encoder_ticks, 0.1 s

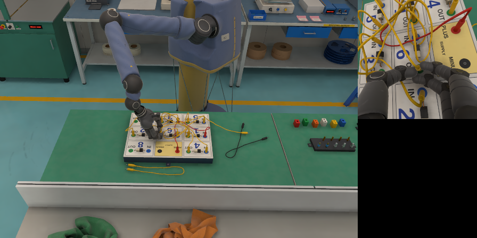R joints 53 120 -74 101 -55 40 141, 342 -832 61, 29 39 -88, 56 -81 -17, 0, tips 0 -11 160, 15 14 163, -15 -1 157. Torso joints 554. Base. Camera 1166 -1551 1194, -50 53 -68, 71 70 2
2647,3413,1209,3201,1417,2498,3652,0,0,-11,160,15,14,163,-15,-1,157,554,0,0,2048

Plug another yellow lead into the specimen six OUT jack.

2643,3414,1217,3201,1410,2497,3652,1,0,-17,158,15,16,159,-15,13,158,554,0,0,2048
